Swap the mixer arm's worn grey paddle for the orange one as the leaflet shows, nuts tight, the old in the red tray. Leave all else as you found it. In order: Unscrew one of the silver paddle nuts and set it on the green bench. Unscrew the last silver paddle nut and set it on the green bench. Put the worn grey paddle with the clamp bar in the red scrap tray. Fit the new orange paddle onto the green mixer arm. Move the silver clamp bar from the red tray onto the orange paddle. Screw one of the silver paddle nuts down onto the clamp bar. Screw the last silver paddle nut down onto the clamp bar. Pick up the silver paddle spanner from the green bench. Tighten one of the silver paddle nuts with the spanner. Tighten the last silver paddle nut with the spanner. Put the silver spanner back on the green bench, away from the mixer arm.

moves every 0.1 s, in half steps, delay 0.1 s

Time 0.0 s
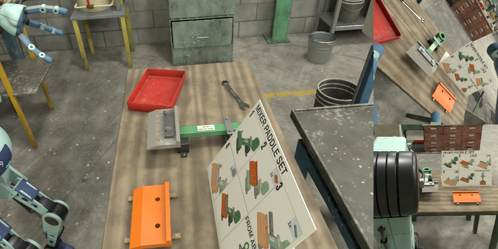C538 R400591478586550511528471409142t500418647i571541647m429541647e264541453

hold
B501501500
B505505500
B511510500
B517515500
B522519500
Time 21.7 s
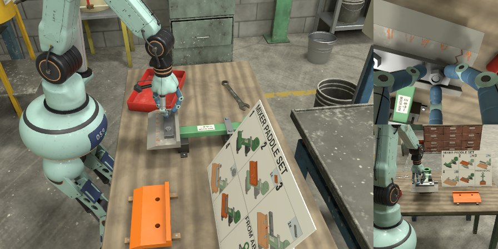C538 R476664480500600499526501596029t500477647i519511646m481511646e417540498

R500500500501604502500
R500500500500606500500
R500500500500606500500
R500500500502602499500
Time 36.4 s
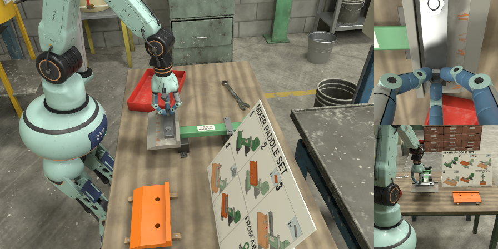C538 R476664480500600500412500547013t500486647i513508646m487508646e417540498

R500500500500520500500t500499500i501501500m499501500
R500500500500536500500t500497500i503502500m497502500
R500500500500564500500t500495500i504502500m496502500
R500500500500588500500t500493500i506504500m493503500
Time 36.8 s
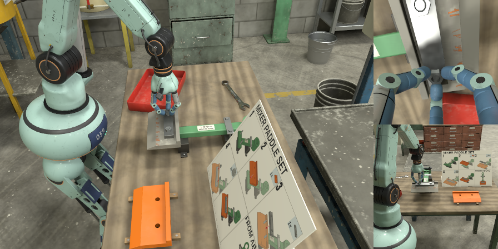C538 R476664480500600500423500564019t500483647i515509647m485510647e417540498

R500500500500602500500t500495499i504502500m496502500
R500500500501602502500
R500500500501604502500m499500500
R500500500500604500500
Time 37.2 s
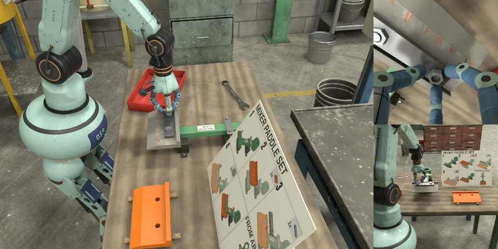C538 R476664480500600500488500599029t500477646i520511647m481512647e417540498

R500500500500604500500
R500500500501606502500
R500500500501606502500
R500500500500604500500
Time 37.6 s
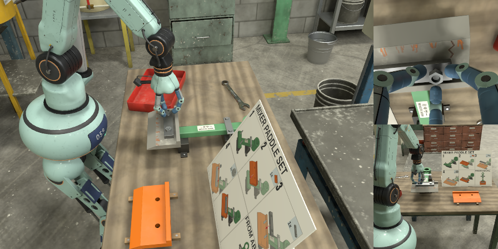C538 R476664480499600500561501579030t500477646i520511647m480512647e417540498

R500500500500604500500
R500500500502604499500
R500500500502604499500
R500500500501604502500
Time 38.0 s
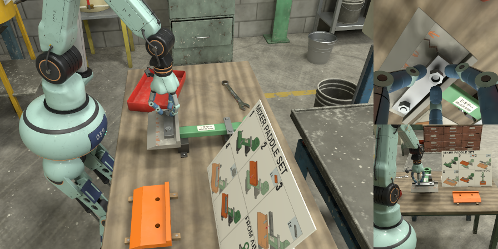C538 R476664480500600500599500513030t500477646i520511647m480512647e417540498

R500500500501604502500
R500500500500602500500
R500500500500604500500
R500500500500602500500
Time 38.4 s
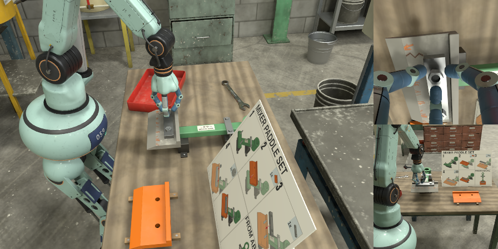C538 R476664480500600500574500432030t500477646i520511647m480512647e417540498

R500500500500606500500
R500500500502606499500
R500500500502602499500
R499500498501604502500
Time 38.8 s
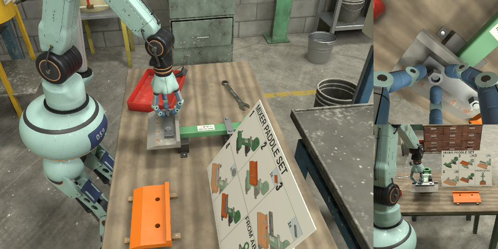C538 R476664480500600500514500401030t500477646i520511647m480512647e417540498

R500500500501604502500
R500500500500604500500
R500500500500604500500
R500500500500596500500
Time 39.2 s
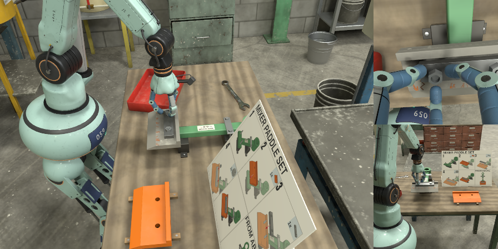C538 R476664480500600500441500420030t500477646i520511647m480512647e417540498

R500500500500562500500
hold
hold
R500500500500500500500
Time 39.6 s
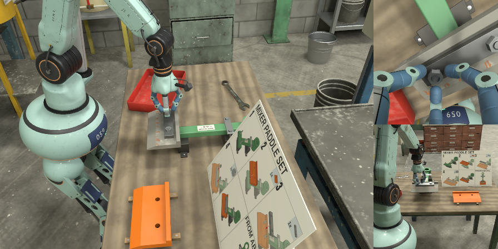C538 R476664480501600500415500447030t500477646i520511647m480512647e417540498

hold
Rt500504500i495497500m504497500
hold
Rt500504501i495497500m505497500
Rt500504501i495497500m505497500
Rt500505500i495497500m505497500
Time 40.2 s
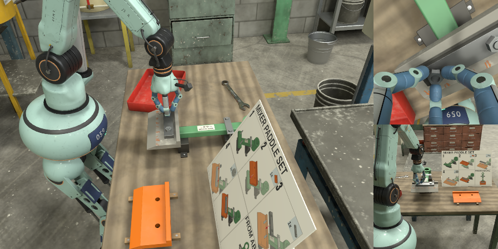C538 R476664480501600500415500447020t500481647i515508647m484509647e417540498

Rt500506500i495497500m503499500
Rt500503499i496498498m504498498
Rt500507496i490494494m510494494
Rt500512493i484491490m516491490
Rt500514493i482490489m518490489
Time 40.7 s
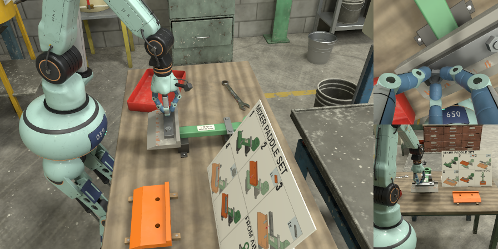C538 R476664480501600500415500447014t500484647i513507647m486507647e417540498

R500500500500498500500i483490489
R500500500500484500500m517491490
R500500500500466500500
R500498500500436500500t500513494
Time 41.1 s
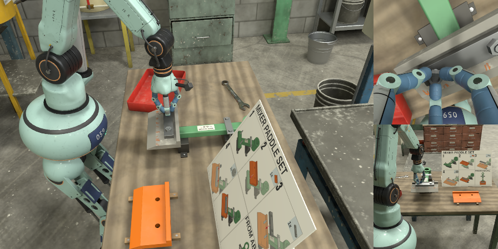C538 R476664480500600500420500440013t500485647i512507647m487507647e417540498

R500498500500408500500
R500500500500396500500
R498500501500394500500
R498498501499392498500
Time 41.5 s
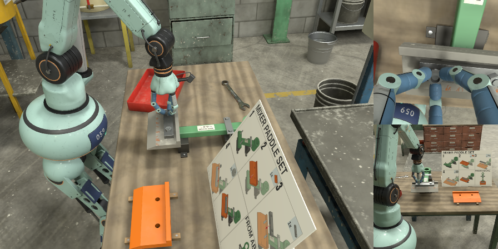C538 R476664480500600500485500401013t500485647i512507647m487507646e417540498

R498498501499394498500
R500500500500392500500
R500500500500394500500
R499498498500394500500
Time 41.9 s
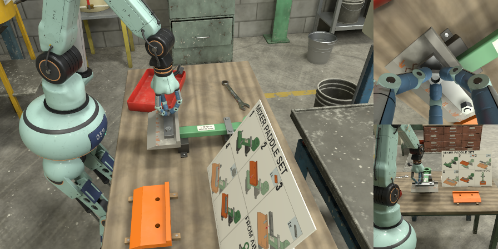C538 R476664480500600501552501415013t500485647i512507647m487507646e417540498

R499500498500396500500
R500500500500392500500
R500498500499394498500
R499500498499396498500
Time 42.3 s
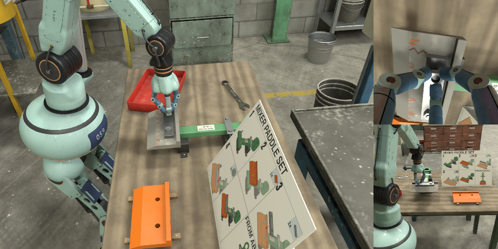C538 R476664480499600501597501477013t500485647i512507647m487507646e417540498

R499500498499394498500
R500498500498392501500
R500500500498392501500
R500500500500394500500
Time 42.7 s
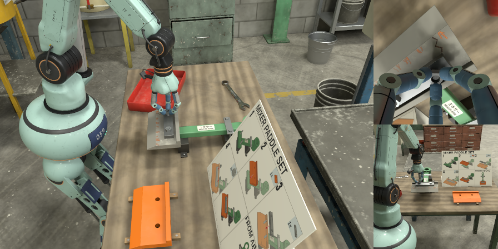C538 R476664480499600500584501554013t500485647i512507647m487508646e417540498

R500498500499394498500
R500500500499396498500
R500500500500394500500
R500500500500394500500
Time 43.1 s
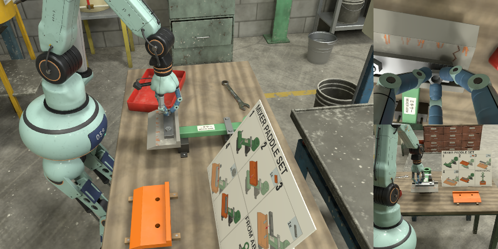C538 R476664480500600500521500598013t500485647i512507647m487507646e417540498

R500500500499394498500
R500498500499396498500
R500500500500402500500
R500500500500438500500
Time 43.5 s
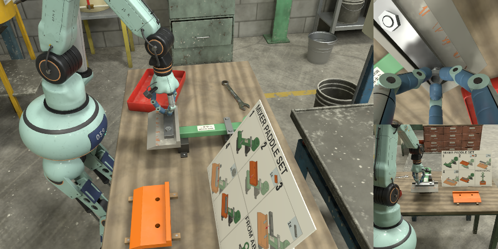C538 R476663480500600500445500584013t500485647i512507647m487508646e417540498

R500500500500478500500
hold
hold
R500486500500502500500
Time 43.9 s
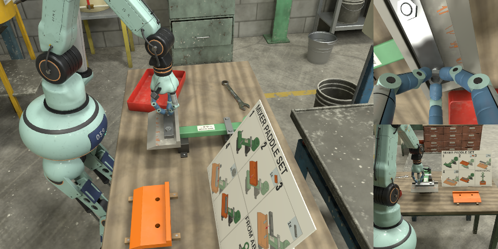C538 R476663480500600500431500572013t500485647i512507647m487508646e417540498

R500472500500506500500
R500466500500520500500
R502470503500536500500
R514480515500554500500i482491489
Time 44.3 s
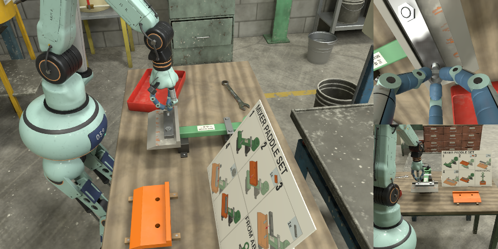C538 R476658480500600500439500579013t500485647i512507647m487508646e414539499

R523492528500568500500
R529500536501578502500
R532502539501582502500
R532502539501586502500
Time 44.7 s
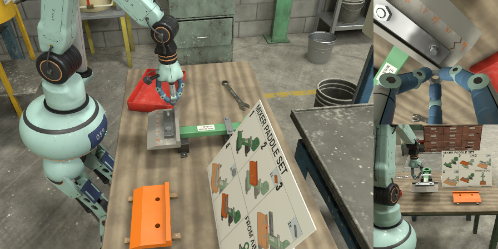C538 R481656486500600499487501599013t500485647i512507646m487507646e414539500

R532502539502586499500
R532502539502584499500i482492490
R532502539500586500500
R532502539501586502500
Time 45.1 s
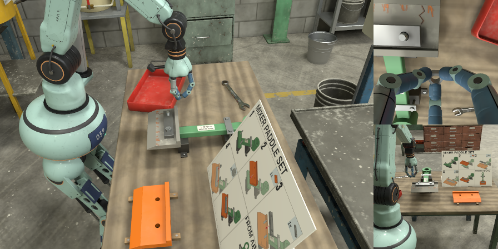C538 R488657495500600499548501588013t500485647i513507647m486507647e419541501

R532502539503586500500
R533504538502584499500
R530510537500584500500i482492490m518493491
R524534529500578500500
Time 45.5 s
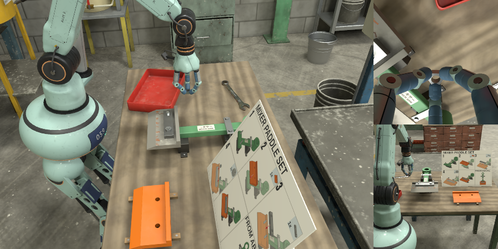C538 R495657503499600499591501542013t500485647i512507647m486507647e425543503

R516560518502568499500
R507578510502554499500m519491489
R502586503500542500500
R500590500500536500500
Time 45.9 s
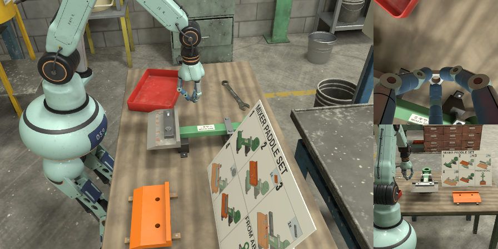C538 R498671506499600500600501496013t500486646i512507647m486508647e434548504

R499586498502534499500
R499566498500526497500
R499546498499516498500
R500532500500508500500
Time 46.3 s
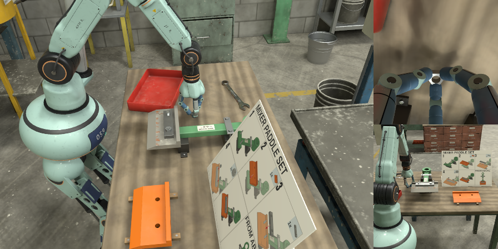C538 R498687506499600500597501474013t500486646i512508647m487508647e444556504

R500524500
R500512500
Rt500511494i482492489m518492490
hold
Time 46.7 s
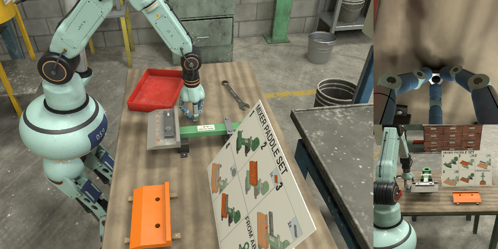C538 R498691506499600500596501472013t500486646i512507647m487507647e447559504

hold
R500500500
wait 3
Rt500507497i488495495m511496495
Rt500501499i498499499m502499499
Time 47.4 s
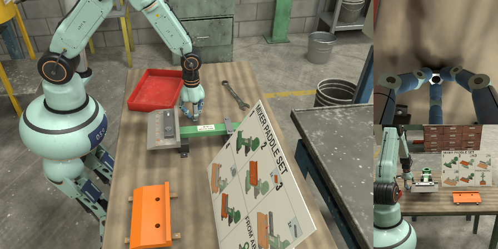C538 R498691506499600500596501472013t500486646i512508647m487508647e447559504

Rt500498500i501501500m499501500
Rt500496500i503502500m497502500
Rt500493500i506504500m494504500
Rt500493500i507504499m494504499
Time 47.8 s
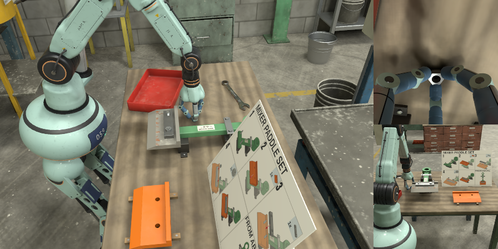C538 R498691506499600500596501472019t500483646i515509647m484509647e447559504

Rt500496500i507503499m494503499
Ri503501500m497501500
R500494500i500500501m500500501
R500480500500502500500
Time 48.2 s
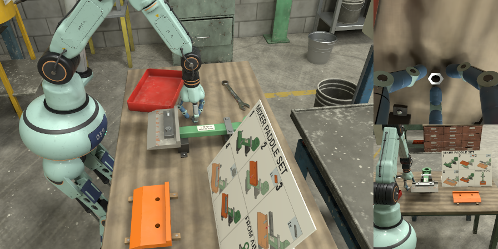C538 R498691506499600500596501472032t500477646i521512646m479512646e447558504

R500462500500510500500i499499500
R500442500500522500500
R500424500500536500500
R500402500500550500500
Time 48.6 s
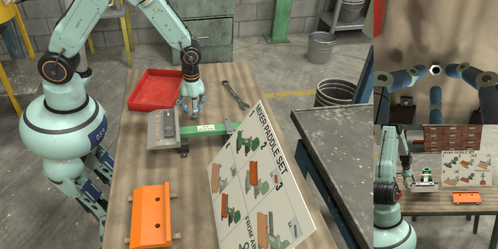C538 R498683506500600500593501464030t500477646i520512647m480512647e443555504

R498394497501560502500
R492400483501570502500
R486424465501576502500
R477458442501580502500
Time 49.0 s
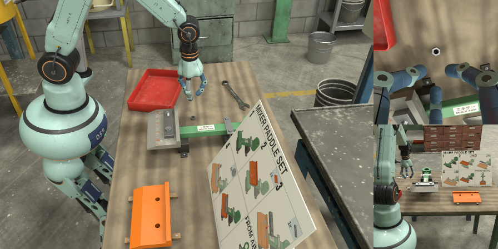C538 R497662505500600501569500428030t500477646i520511647m480512647e429546504

R472486429500580503500
R470498423498578501500
R468500421498578501500
R468500421500578500500
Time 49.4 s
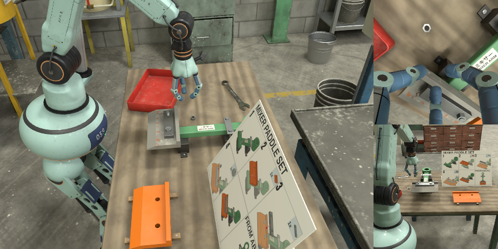C538 R491656491500600501516501401030t500477646i520511647m480512647e422542500

R467500420500580500500
R467500422498578501500
R468502424498576501500
R469500426498574501500
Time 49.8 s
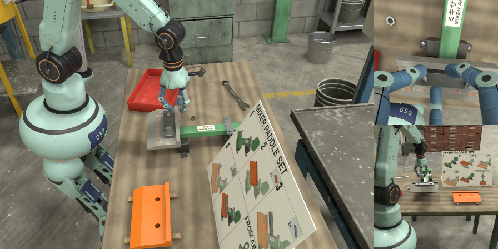C538 R484656474501600501458501409030t500477646i520511647m480512647e419541496

R472504433498566501500
R478514447498552501500
R486524465498536501500
R495530484500516500500
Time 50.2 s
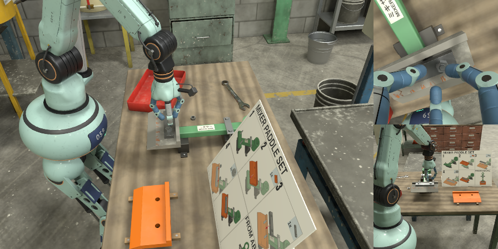C538 R478658459501600501418501443030t500477646i520511647m480512647e419542491

R499532496500504500500
R500528500
R498518501
R500508500
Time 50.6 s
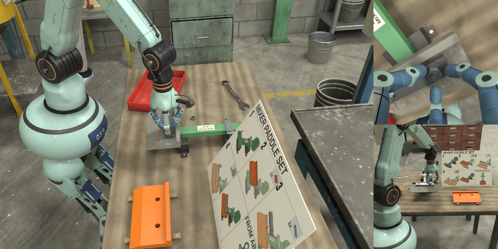C538 R477664457500600501416501446030t500477646i520511647m480512647e422544490

hold
hold
Rt500504500i496498500m505497499
hold
Rt500504500i496498500m505497500
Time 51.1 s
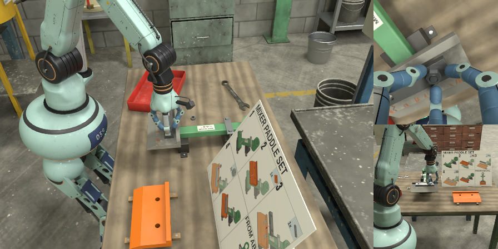C538 R477665457501600500416501446026t500479646i519511647m482511647e422544489

Rt500504500i496498500m500499500
Rt500499500i496498500m499500499
Rt500499500i496498500m499500499
Ri496497500
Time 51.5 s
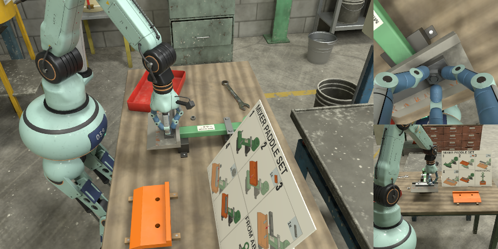C538 R477665457500600500416501446022t500481647i514509647m482511647e422544489

Ri496497500
Ri496497500
Rt500504498i495497497m505497498
Rt500509496i490494493m511493495
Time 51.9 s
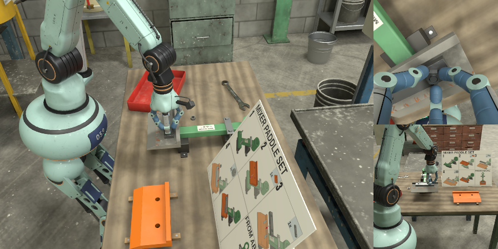C538 R477665457501600500416501446020t500480647i511506647m482511646e422544489

R500502503t500513494i485491489m516491492
R500500503500494500500i485491490m512493493
R498500501500480500500m511493494
R498500501500458500500
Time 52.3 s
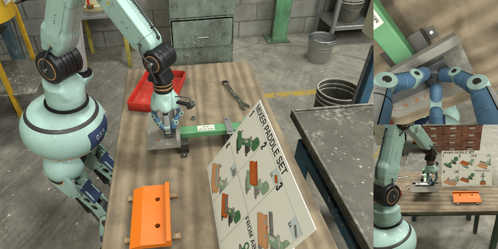C538 R477665457501600500418501443014t500483645i510506646m486508644e422544489

R498500501500426500500m511494494
R498500501500400500500
R497500502498392501500
R497500502497390500500
